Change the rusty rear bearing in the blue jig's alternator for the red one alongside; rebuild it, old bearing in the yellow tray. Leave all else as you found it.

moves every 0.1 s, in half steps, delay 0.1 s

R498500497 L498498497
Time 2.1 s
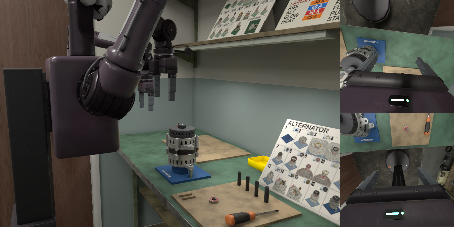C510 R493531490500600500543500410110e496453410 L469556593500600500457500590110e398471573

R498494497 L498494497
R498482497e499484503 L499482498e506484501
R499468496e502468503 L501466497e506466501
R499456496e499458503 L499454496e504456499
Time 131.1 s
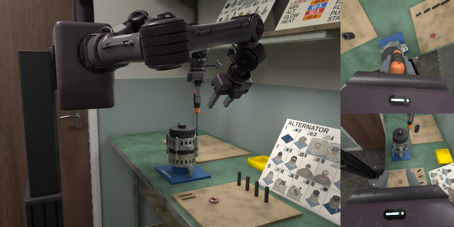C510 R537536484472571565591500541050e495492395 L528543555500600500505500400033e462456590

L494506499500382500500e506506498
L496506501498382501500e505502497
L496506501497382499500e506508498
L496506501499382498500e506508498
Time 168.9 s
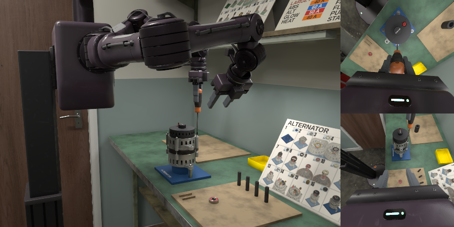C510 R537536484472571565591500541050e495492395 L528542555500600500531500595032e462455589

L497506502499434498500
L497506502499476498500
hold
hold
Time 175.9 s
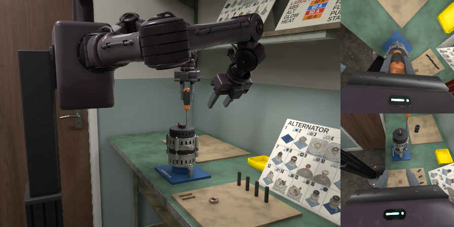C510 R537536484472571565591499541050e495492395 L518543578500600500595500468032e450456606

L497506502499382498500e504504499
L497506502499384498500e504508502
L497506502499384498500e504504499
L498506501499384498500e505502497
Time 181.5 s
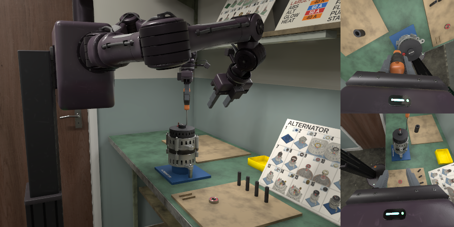C510 R537536484472571565591499541050e495492395 L518543578500600500499500400032e450456606

L498506501500386500500e504506499
L498506501500386500500e505504497
L497506502499384498500e504506502
L496506501499384498500e503502501
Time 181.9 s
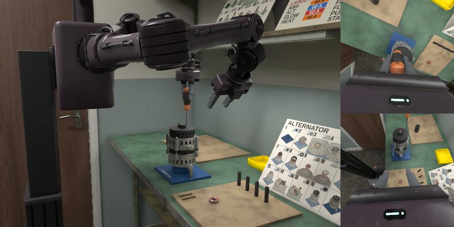C510 R537536484472571565591500541050e495492395 L518543578500600500575500434032e450456605

L496506501499386498500
L497506499500386500500e506506498
L498506501500384500500e505498494
L498506501500384500500e503500498
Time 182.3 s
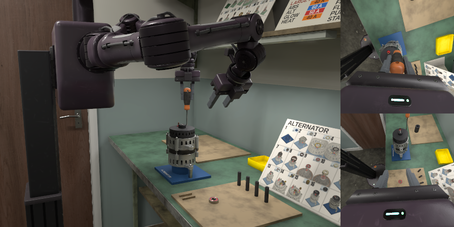C510 R537536484472571565591500541050e495492395 L518543578500600500599500515032e450456606

L497506502499384498500e503504501
L497506502499386498500e503504501
L497506502499386498500e504506499
L497506502500384500500e504506499
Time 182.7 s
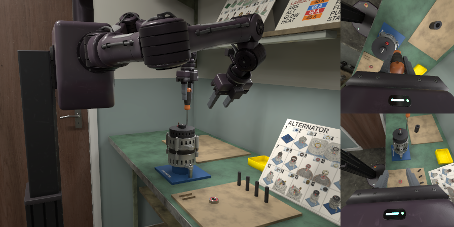C510 R537536484472571565591500541050e495492395 L518543578500600500553500585032e450456606

L496506501500384500500
L496506501500394500500e506514505
L497506502499434498500
L497506502499476498500
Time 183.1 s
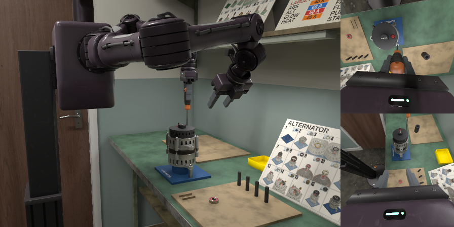C510 R537536484472571565591500541050e495492395 L518543578500600500472500596032e450457606

hold
hold
L497496499500506500500
L497488499500514500500
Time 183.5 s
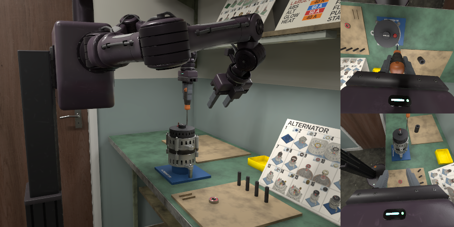C510 R537536484472571565591499541050e495492395 L518543578500600500462500592032e450457607

L496484501500524500500
L494486502500540500500e499484488
L494492502500570500500e499480484
L496496501500594500500e500480483
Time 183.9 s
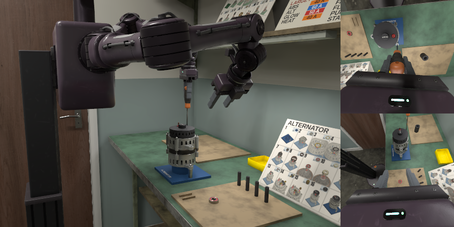C510 R537536484471571565591500541050e495492395 L518541578500600500480500598032e449455606

L497498499500606500500
L498498501500608500500e499478481
L497500502500608500500
L497498502501608497500e500492490
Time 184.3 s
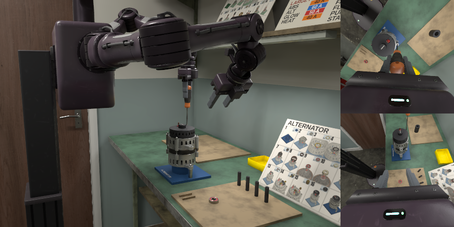C510 R537536484472571565591499541050e495492395 L518540577500600500545500589032e448450602

L496498501499608498500
L494498502500608500500e504500495
L496498501500610500500
L498500501500610500500e508504497
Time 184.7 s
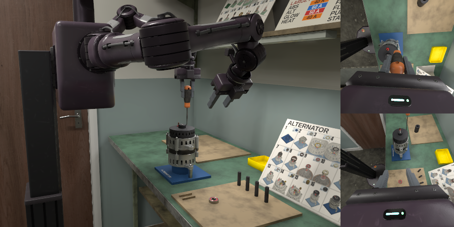C510 R537536484471571565591500541050e495492395 L518540578500600500596500528032e447448601

L498498501502608499500e508508502
L497498502500608500500
L496498501500608500500e503502498
L496498501499608498500
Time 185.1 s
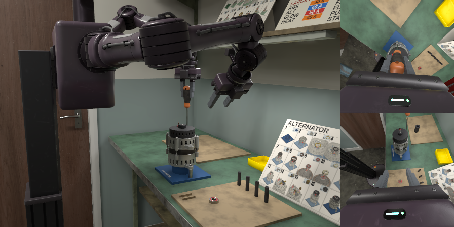C510 R537536484471571565591500541050e495492395 L518540578500600500580500439032e448448601

L496500501500610500500e506506501
L497498502500610500500e508508502
L497500502500608500500
L497498502500608500500e505500494
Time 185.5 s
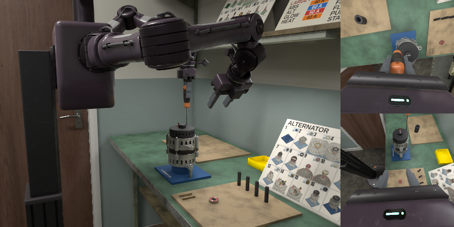C510 R537536484472571565591499541050e495492395 L518540578500600500509500400032e448449601

L497498499500610500500
L497498499500610500500e506506498
L496498501500608500500
L497500502500600500500e506506501
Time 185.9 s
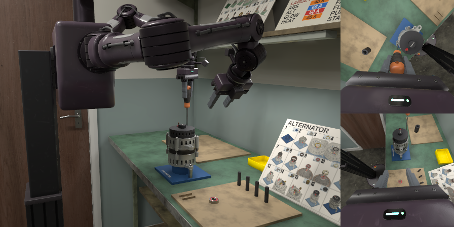C510 R537536484472571565591500541050e495492395 L518540578500600500432500426032e448448601

L497498502500564500500
hold
L496498501500504500500
hold
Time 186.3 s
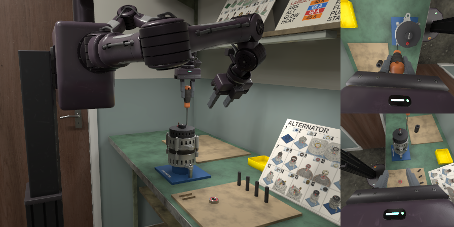C510 R537536484472571565591500541050e495492395 L518540578500600500406500466032e448448601

hold
L497504499
L498510501
L497514502
